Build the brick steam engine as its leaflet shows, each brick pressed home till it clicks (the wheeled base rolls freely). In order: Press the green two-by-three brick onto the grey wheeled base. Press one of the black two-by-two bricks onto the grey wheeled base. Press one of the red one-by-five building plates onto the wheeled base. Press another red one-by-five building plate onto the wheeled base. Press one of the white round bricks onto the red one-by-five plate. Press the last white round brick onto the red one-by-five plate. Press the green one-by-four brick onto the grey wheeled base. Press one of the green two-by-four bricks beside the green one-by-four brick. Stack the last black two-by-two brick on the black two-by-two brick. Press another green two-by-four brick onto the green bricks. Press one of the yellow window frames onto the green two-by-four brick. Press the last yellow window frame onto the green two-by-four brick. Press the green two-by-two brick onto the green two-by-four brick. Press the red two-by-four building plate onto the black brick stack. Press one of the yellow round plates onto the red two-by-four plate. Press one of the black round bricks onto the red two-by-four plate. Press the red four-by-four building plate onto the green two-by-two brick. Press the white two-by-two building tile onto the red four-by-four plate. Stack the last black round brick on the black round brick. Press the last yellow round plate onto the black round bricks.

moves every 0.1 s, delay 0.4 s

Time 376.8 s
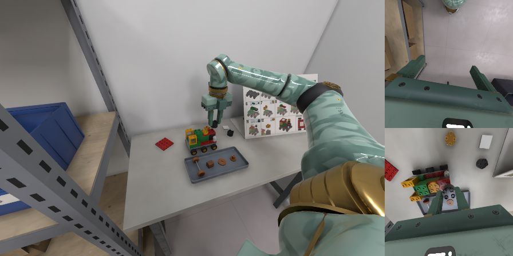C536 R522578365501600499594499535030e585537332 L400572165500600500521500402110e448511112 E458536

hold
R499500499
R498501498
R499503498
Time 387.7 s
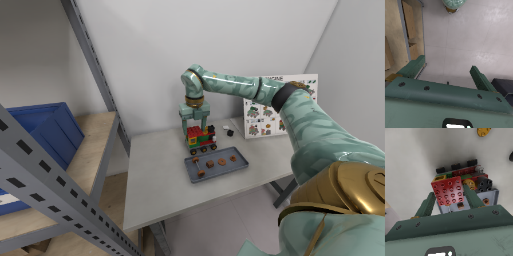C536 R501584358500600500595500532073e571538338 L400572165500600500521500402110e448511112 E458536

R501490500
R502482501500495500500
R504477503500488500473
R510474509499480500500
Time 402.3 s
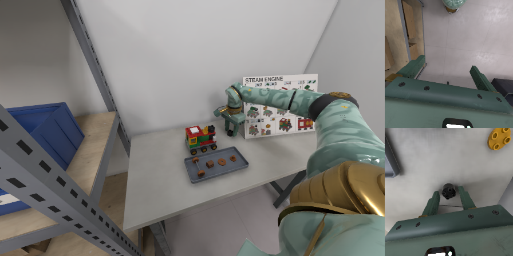C536 R550604382508600504450500587046e594542327 L399572165500600500521500402110e448511112 E458536

R500500500500500500460
R500500500500500500460
hold
R501499499
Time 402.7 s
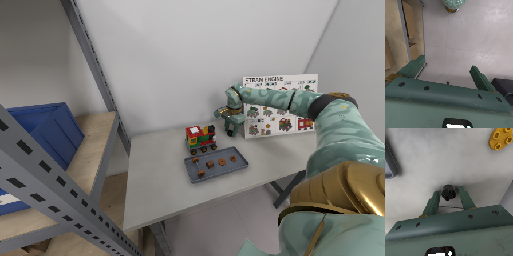C536 R549605382508600504450500587046e594542327 L399572165500600500521500402110e448511112 E458536

hold
hold
R500496500
R500490500500499500500
R498482499500495500500
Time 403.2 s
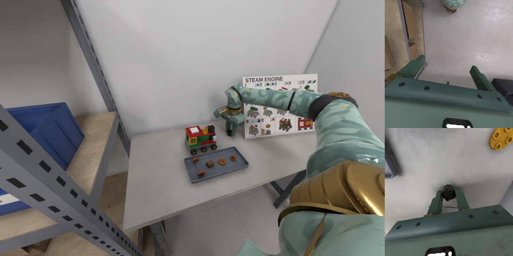C536 R549605382508600504450500587030e594542327 L399572165500600500521500402110e448511112 E458536

R495475497500489500500
R490470494500482500500
R483467490500477500500e499491502
R478469487500473500500e496490503
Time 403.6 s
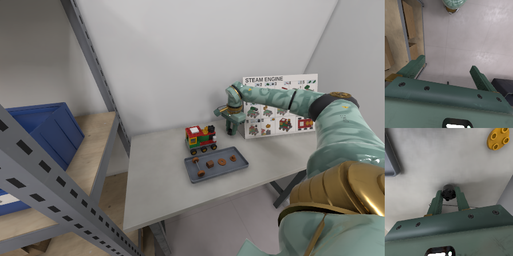C536 R549602382508600504449500586030e594542327 L399572165500600500521500402110e448511112 E458536

R474472484499470500500e494491504
R472476482499470500500e492492506
R470477481499470500500e491490506
R470479480499471500500e490489507
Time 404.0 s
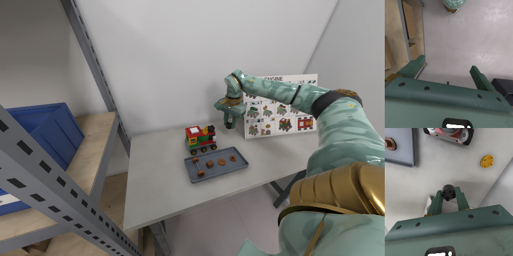C536 R544589379506600507427499568030e595540327 L399572165500600500521500402110e448511112 E458536

R469482480500473500500e487489506
R472490482500478501500e489492505
R478499486499484501500e491495504
R488506492499492500500
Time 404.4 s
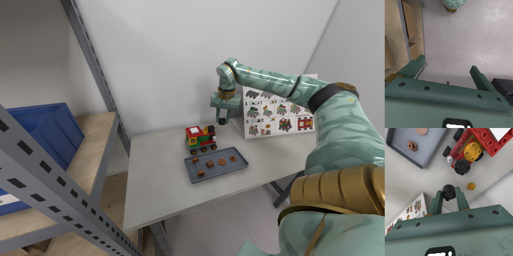C536 R532579371503600508404500529030e592536328 L399572165500600500521500402110e448511112 E458536

R496509497500497500500
R500507499
hold
hold
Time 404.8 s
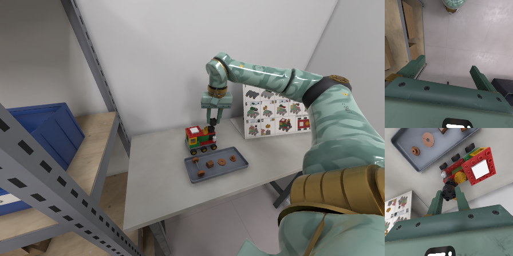C536 R521576365500600509400500500030e587532331 L399572165500600500521500402110e448511112 E458536

hold
R499501501
R499503502
R500503502
R501503502
